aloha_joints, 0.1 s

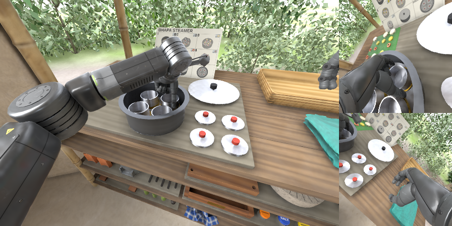R joints 131 65 -70 106 -90 104 -140, 455 -326 242, -1 0 -100, 100 0 -1, 33, tips 15 23 124, 23 71 125, 7 71 125, -10 40 66, -21 39 59. L joints 111 10 -82 69 58 -94 76, 660 36 79, -1 0 -100, -93 -36 1, 62, tips 15 5 124, 15 -99 125, 6 -44 74, -10 -40 65, -22 -40 58. Torso joints 154. Base. Camera 192 4 381, 77 6 -63, 6 -100 -2
[1.931, 0.180, -1.429, 1.212, 1.021, -1.643, 1.324, 0.65, 0.015, 0.005, 0.124, 0.015, -0.099, 0.125, 0.006, -0.044, 0.074, -0.010, -0.040, 0.065, -0.022, -0.040, 0.058, 2.291, 1.139, -1.225, 1.847, -1.563, 1.810, -2.445, 0.34, 0.015, 0.023, 0.124, 0.023, 0.071, 0.125, 0.007, 0.071, 0.125, -0.010, 0.040, 0.066, -0.021, 0.039, 0.059, 0.154, 0.000, 0.000, 0.000]

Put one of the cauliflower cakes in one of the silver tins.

[1.934, 0.179, -1.427, 1.210, 1.022, -1.645, 1.322, 0.65, 0.015, 0.006, 0.124, 0.015, -0.099, 0.126, 0.006, -0.044, 0.074, -0.010, -0.040, 0.066, -0.021, -0.040, 0.059, 2.291, 1.139, -1.225, 1.847, -1.563, 1.810, -2.445, 0.35, 0.015, 0.022, 0.124, 0.023, 0.071, 0.125, 0.007, 0.071, 0.125, -0.010, 0.040, 0.067, -0.021, 0.039, 0.059, 0.154, 0.000, 0.000, 0.000]
